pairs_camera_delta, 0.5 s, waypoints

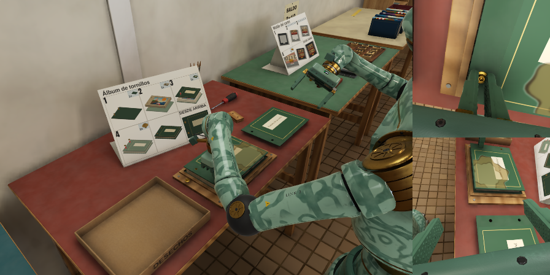R 377 -156 1121, -67 74 -7, -72 -63 29, 110. L 39 136 991, 3 82 58, 64 -46 61, 9. Base. Camera 1554, -3 -82 -57

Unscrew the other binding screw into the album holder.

R: position x=-2 y=+0 z=+1 rotation rx=-0.1 ry=+0.1 rz=-0.1 | L: position x=+1 y=+10 z=+7 rotation rx=-2.2 ry=-52.8 rz=-37.5 grip=-9 | base forward=+0 left=+0 turn_left=+0.0
